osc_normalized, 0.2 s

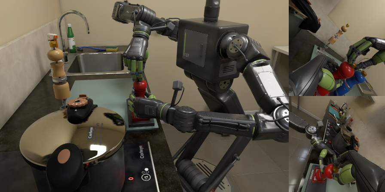R 427 109 197, 1 -3 -100, 68 73 -2, 15, tips 15 32 125, 24 62 125, 6 62 126, -10 42 56, -22 42 51. L 431 118 128, -26 -96 -8, -97 26 -1, 27, tips 15 -25 124, 21 -66 126, 4 -67 126, -13 -71 122, -28 -65 110. Base. Camera 747 791 487, -40 -80 -44, -89 45 0

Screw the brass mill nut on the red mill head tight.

[0.006, -0.008, 0.006, 0.013, -0.025, -0.606, 0.98, 0.000, 0.000, 0.000, 0.000, 0.000, 0.000, 0.000, 0.000, 0.000, 0.000, 0.000, 0.000, 0.000, 0.000, 0.000, 0.000, 0.000, 0.000, 0.000, 0.000, 0.000, 0.76, 0.000, 0.000, 0.000, 0.000, 0.000, 0.000, 0.000, 0.000, 0.000, 0.000, 0.000, 0.000, 0.000, 0.000, 0.000, 0.000, 0.000, 0.000]
